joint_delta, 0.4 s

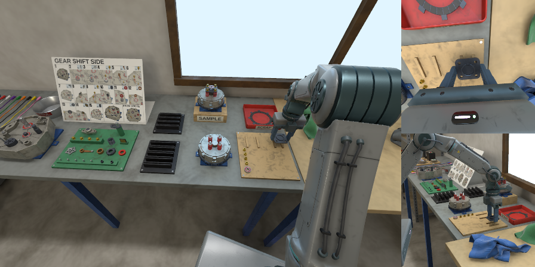R joints -10 34 -8 93 5 54 -17, 604 41 50, -1 0 -100, 30 -95 0, 55. Torso joints 425. Base. Head 21 46. Camera -1 178 617, 65 24 -72, 35 -94 0

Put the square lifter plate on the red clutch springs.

R465431501488486580544490 B500500500 E499500
